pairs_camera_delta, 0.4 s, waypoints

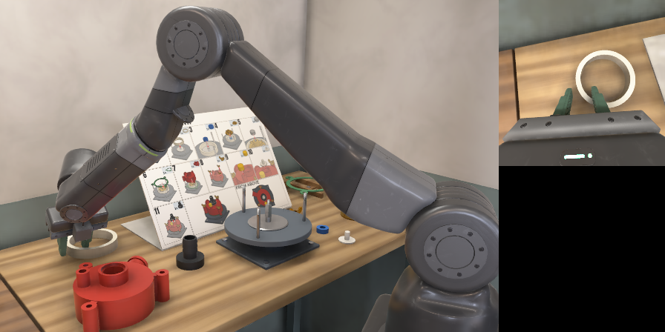R -375 173 1028, -30 71 64, 82 -15 55, 36. Base. Camera 484, 1 -96 -28

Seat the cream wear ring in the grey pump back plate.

position x=-8 y=-14 z=+5 rotation rx=-0.1 ry=+0.5 rz=+0.1 grip=-1 | base forward=+0 left=+0 turn_left=+0.0
